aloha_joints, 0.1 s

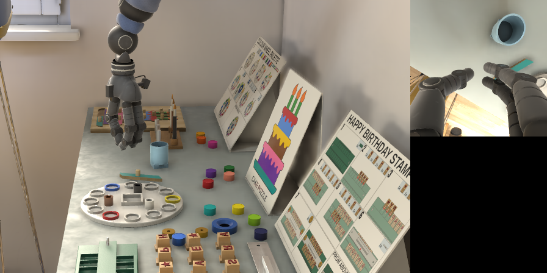R joints 98 25 -140 132 -49 -23 -114, 452 -152 79, -1 -1 -100, 48 -88 0, 16, tips 0 -20 177, 15 18 178, -15 18 178. Torso joints 823. Camera 292 -1867 648, 21 93 -31, 98 -21 2
[1.704, 0.442, -2.439, 2.302, -0.849, -0.396, -1.992, 0.11, 0.000, -0.020, 0.177, 0.015, 0.018, 0.178, -0.015, 0.018, 0.178, 0.823]

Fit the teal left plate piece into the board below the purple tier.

[1.732, 0.560, -2.513, 2.301, -0.800, -0.406, -2.409, 0.10, 0.000, -0.020, 0.177, 0.015, 0.018, 0.178, -0.015, 0.018, 0.178, 0.824]
